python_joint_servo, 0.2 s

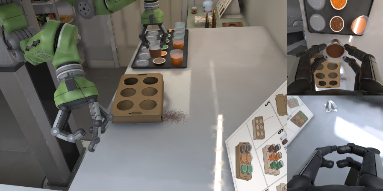R joints 36 -33 54 91 139 83 -91, 410 -528 181, 35 -61 -71, -87 -50 0, 0, tips 0 0 147, 18 11 108, -18 11 108, -18 -11 108. L joints -13 -15 56 74 116 152 -48, 459 113 142, 1 1 -100, 100 5 1, 43, tips 19 29 146, 18 -30 146, -18 -30 146, -18 30 146. Torso joints 828. Base. Camera 618 -856 545, -20 80 -56, 98 17 -9
right.servo_j([0.635, -0.580, 0.944, 1.588, 2.419, 1.452, -1.581])
right.gripper.move(0.000)
right.move_thumb(0.000, 0.000, 0.147)
right.move_index(0.018, 0.011, 0.108)
right.move_middle(-0.018, 0.011, 0.108)
right.move_ring(-0.018, -0.011, 0.108)
left.servo_j([-0.224, -0.269, 0.981, 1.290, 2.029, 2.649, -0.834])
left.gripper.move(0.043)
left.move_thumb(0.019, 0.029, 0.146)
left.move_index(0.018, -0.030, 0.146)
left.move_middle(-0.018, -0.030, 0.146)
left.move_ring(-0.018, 0.030, 0.146)
torso.move(0.828)
base.move(0.000, 0.000, 0.000)

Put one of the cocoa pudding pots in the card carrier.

right.servo_j([0.636, -0.579, 0.943, 1.587, 2.421, 1.452, -1.582])
right.move_index(0.018, 0.011, 0.109)
left.servo_j([-0.391, -0.297, 0.956, 1.350, 2.000, 2.689, -0.680])
left.gripper.move(0.028)
left.move_thumb(0.018, 0.015, 0.142)
left.move_index(0.018, -0.008, 0.140)
left.move_middle(-0.018, -0.008, 0.139)
left.move_ring(-0.018, 0.008, 0.139)
